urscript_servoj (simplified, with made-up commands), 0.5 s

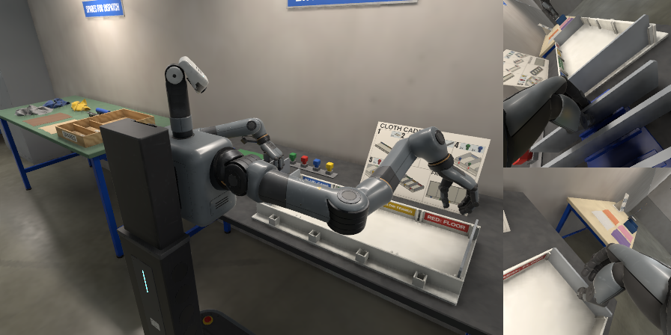R joints -4 84 13 91 49 -88 71, 461 -697 189, -1 0 -100, 26 -97 0, 22, tips 16 27 123, 25 66 124, 6 66 125, -14 66 121. L joints 53 44 -47 101 90 -71 -35, 547 19 70, 0 0 -100, 3 100 0, 0, tips 16 -38 123, 24 -54 125, 6 -54 124, -13 -54 121. Torso joints 599. Base. Camera -557 -752 728, 70 57 -43, 61 -79 -4
right: servoj([-0.0739, 1.4728, 0.2253, 1.5900, 0.8574, -1.5335, 1.2401])
right: rq_move(196)
right: set_thumb([0.016, 0.027, 0.123])
right: set_index([0.025, 0.066, 0.124])
right: set_middle([0.006, 0.066, 0.125])
right: set_ring([-0.014, 0.066, 0.121])
left: servoj([0.9325, 0.7620, -0.8272, 1.7639, 1.5698, -1.2374, -0.6078])
left: rq_move(255)
left: set_thumb([0.016, -0.038, 0.123])
left: set_index([0.024, -0.054, 0.125])
left: set_middle([0.006, -0.054, 0.124])
left: set_ring([-0.013, -0.054, 0.121])
set_torso([0.599])
set_base([0.000, 0.000, 0.0000])

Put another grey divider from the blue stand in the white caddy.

right: rq_move(195)
right: set_thumb([0.017, 0.027, 0.123])
right: set_index([0.025, 0.067, 0.124])
left: servoj([0.9960, 0.7831, -0.7704, 1.7908, 1.6223, -1.3072, -0.5508])
left: set_thumb([0.022, -0.071, 0.107])
left: set_index([0.022, -0.034, 0.116])
left: set_middle([0.006, -0.046, 0.120])
left: set_ring([-0.013, -0.048, 0.119])
set_base([0.000, 0.000, 0.0001])
